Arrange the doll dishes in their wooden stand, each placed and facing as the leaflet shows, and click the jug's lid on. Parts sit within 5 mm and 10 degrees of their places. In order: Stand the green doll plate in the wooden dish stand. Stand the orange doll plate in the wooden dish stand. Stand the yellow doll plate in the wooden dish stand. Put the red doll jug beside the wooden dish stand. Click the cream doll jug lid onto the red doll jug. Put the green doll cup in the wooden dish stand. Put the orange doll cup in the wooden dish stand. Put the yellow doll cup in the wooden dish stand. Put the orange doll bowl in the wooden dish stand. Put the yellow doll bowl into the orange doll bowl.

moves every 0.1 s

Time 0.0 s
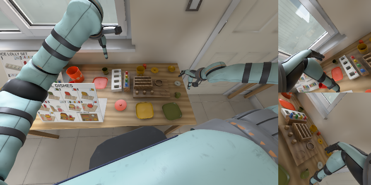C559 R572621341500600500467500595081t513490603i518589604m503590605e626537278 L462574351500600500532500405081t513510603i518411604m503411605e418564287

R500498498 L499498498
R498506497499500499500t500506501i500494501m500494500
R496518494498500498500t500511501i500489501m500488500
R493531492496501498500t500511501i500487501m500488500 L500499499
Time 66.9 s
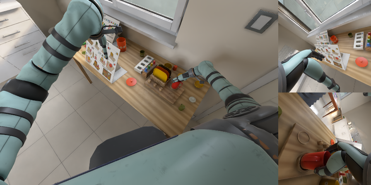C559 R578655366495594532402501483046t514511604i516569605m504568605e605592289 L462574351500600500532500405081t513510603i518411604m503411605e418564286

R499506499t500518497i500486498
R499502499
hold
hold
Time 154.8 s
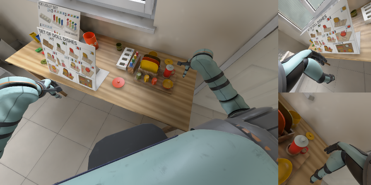C563 R578619351502600499539500592080t513493604i518585606m504586605e610597271 L406610305500600500550500414042t513488605i518433606m504433605e385593223

R500499499
hold
hold
hold
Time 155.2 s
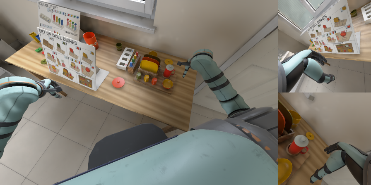C563 R578620351502600499539500592080t513493604i518585606m504586605e610597271 L406610305500600500550500414042t513488605i518433606m504433605e385593223

hold
hold
hold
hold
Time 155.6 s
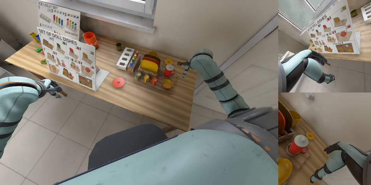C563 R578620351502600499539500592080t513493604i518585606m504586605e610597271 L406610305500600500550500414042t513488605i518433606m504433605e385593223

done
